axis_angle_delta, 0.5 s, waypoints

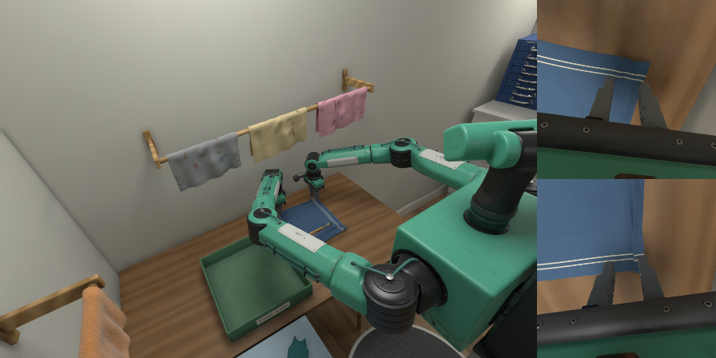R 743 -39 826, 1 0 -100, 100 -2 1, 29. L 764 163 822, 0 0 -100, 100 -3 0, 30. Base. Camera -103 559 1730, 74 -32 -60, -48 -87 -13

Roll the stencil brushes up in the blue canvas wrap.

right position: 1.5 0.0 -2.5; gripper: 2.6
left position: 1.0 -0.3 -2.6; gripper: 2.7
base: 0.0 0.0 0.0
